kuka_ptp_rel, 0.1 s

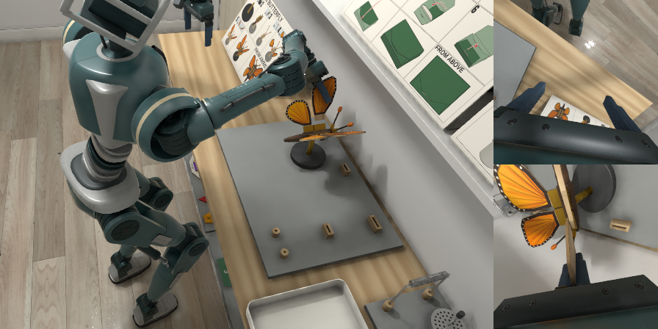R joints 107 12 -119 65 -105 102 -125, 604 -233 201, 18 -73 -66, 23 68 -69, 3. L joints 123 48 -99 113 -63 96 -115, 380 182 280, 0 0 -100, 0 100 0, 110. Torso joints 351. Base. Camera -310 -868 1003, 47 50 -73, 79 -61 10

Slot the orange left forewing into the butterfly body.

R: PTP_REL {A1 -0.10, A2 -0.04, A3 0.00, A4 0.19, A5 0.01, A6 0.02, A7 0.28}
R: GRIP(0.2)
